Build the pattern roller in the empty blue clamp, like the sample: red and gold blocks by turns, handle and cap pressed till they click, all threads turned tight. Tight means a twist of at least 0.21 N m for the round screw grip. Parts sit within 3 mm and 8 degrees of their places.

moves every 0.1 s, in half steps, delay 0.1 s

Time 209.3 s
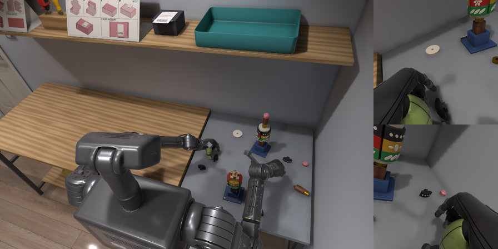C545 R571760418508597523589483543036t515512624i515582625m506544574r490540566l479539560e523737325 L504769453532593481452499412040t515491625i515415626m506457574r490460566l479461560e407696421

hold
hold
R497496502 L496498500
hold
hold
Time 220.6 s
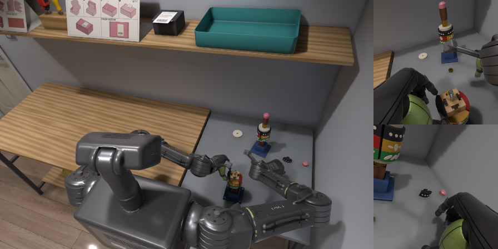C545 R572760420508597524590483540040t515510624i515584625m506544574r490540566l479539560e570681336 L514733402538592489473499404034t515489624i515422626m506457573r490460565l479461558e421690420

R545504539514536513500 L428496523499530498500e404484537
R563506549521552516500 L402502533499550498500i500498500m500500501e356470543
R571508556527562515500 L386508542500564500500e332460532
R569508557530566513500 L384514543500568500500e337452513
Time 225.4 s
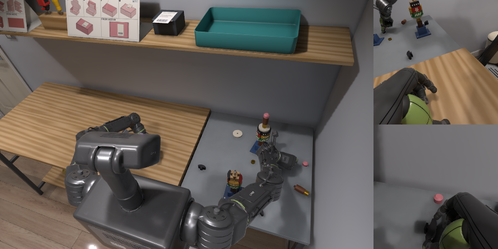C545 R598772444524584549590500456027t515517624i515576625m506544575r490540567l478539560e547698364 L415760449486590459406500534035t515488624i515419626m506457574r490460566l479461560e366687421

R498494497t500501500i500498500m500500498r500500498
R487484498l501500498
R471470498500498500500t500502500
R447454500500490500500t500505500i500495500m500500501r500500501l500500501
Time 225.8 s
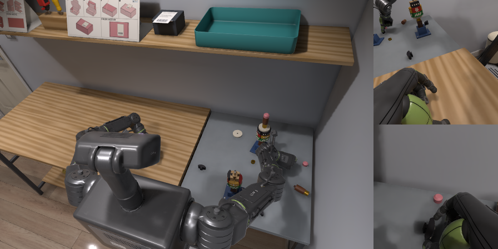C545 R595769444523584549590500457026t515518624i515574625m506544573r490540565l479539558e550696362 L415760449486590459406500534035t515488624i515419626m506457574r490460566l479461560e366687421

R427444501500484500500i500495500e540468473
R410442503501480502500t500504500i500495500l500500501e533468477
R399446505500476500500t500504500i500495500m500500501e522474485
R402450505500478500500t500504500i500495500e511480496
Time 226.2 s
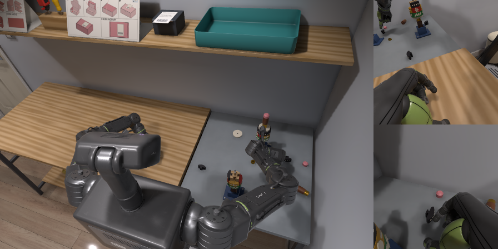C545 R576757445516584552595500470018t515523624i515568626m506543574r490540566l479539560e557690357 L415760449486590459406500534035t515488624i515419626m506457574r490460566l479461560e366687421

R437470503t500504500i500494500
R479490500500496500500t499504500i500494500
Rt500504500i501494500
Rt500504500i501494500 L501498497
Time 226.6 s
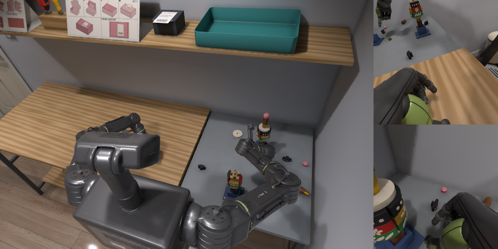C545 R568753445513584553597500476009t515528624i515561626m506543574r490540566l479539560e558689357 L415760449486590459406500534035t515488624i515419626m506457574r490460566l479461560e366687421

Rt500505500i501494500
Rt500505500i500494500
R499496498t500505500i501494500
Rt500505500i501495499
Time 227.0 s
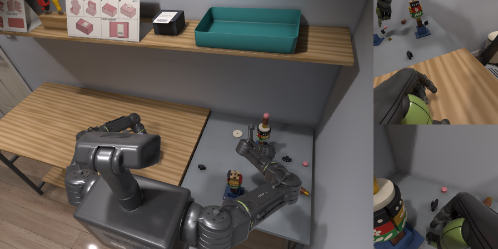C545 R568754445513584553597500476000t515534624i516554626m506543574r490540566l479539560e558689357 L415760449486590459406500534035t515488624i515419626m506457574r490460566l479461560e366687421

Rt500505500
R509504500t500491500i498514500
R525514499500502500500t500477500i498529500
R550524499500504500500t500474500i498530500
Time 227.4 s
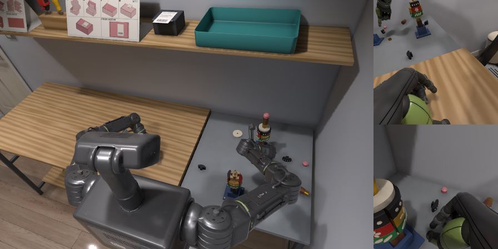C545 R571755446513584553597500475012t515527625i516565626m506543574r490540566l479539560e558689357 L415760449486590459406500534035t515488624i515419626m506457574r490460566l479461560e366687421

R579530497500508500500
R597534493500512500500
R601536488502514499500e484512512
R584534489502510499500
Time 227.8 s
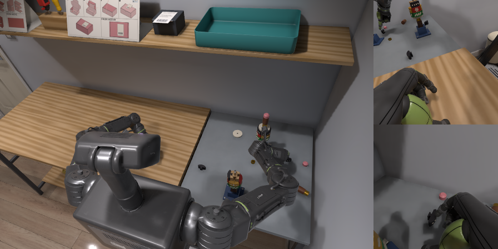C545 R590763445517584552595500468039t515510625i515584625m506543574r490540566l479539560e556692358 L415760449486590459406500534035t515488624i515419626m506457574r490460566l479461560e366687421

R554528497500506500500
R523520500
R507508500
hold
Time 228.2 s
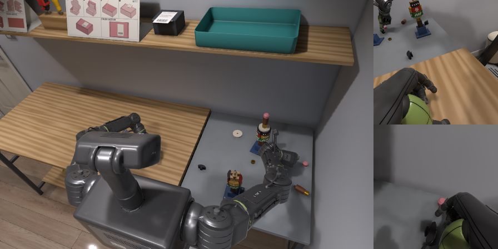C545 R598768445519584551594500465039t515509625i515584625m506543574r490540566l479539560e552695361 L415760449486590459406500534035t515488624i515419626m506457574r490460566l479461560e366687421

hold
R498496497
hold
hold
R499506498502500499500t500504500i500498500
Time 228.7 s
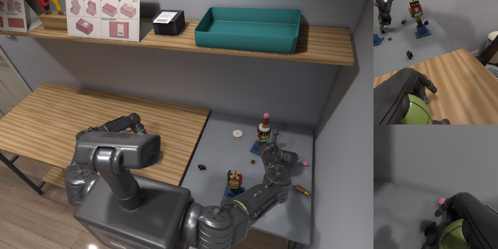C545 R598768445519584551594500465039t515509625i515584625m506543574r490540566l479539560e552695361 L415760449486590459406500534035t515488624i515419626m506457574r490460566l479461560e366687421

R499514498502502499500m500500499r500500499l500500499
R499516498r499500500l501500500
R497510499r500500499l500500499
R499504498i500498500r500500501l501500500
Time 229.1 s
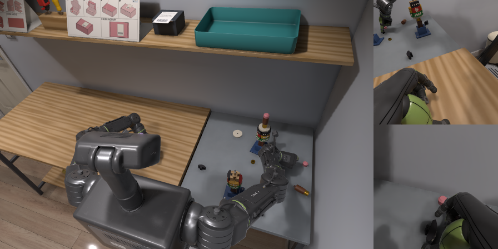C545 R598771445520584551593500464035t515513625i515582625m506543574r490540565l479539559e549697362 L415760449486590459406500534035t515488624i515419626m506457574r490460566l479461560e366687421

Rr500501500l500500499
Rt500499500i500499500m500500501r500500501l500500501
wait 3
R498498497
hold
hold
